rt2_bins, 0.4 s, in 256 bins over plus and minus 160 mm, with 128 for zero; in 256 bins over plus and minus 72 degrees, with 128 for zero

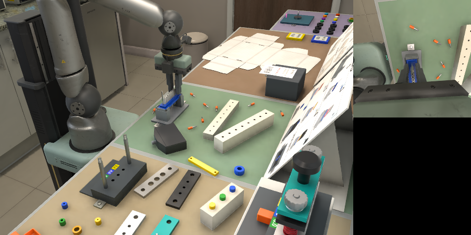R 310 149 74, 0 1 -100, 100 -1 0, 18. Camera 824 -751 623, -42 73 -54, 88 46 -6

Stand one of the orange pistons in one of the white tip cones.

0 128 127 135 128 128 128 214
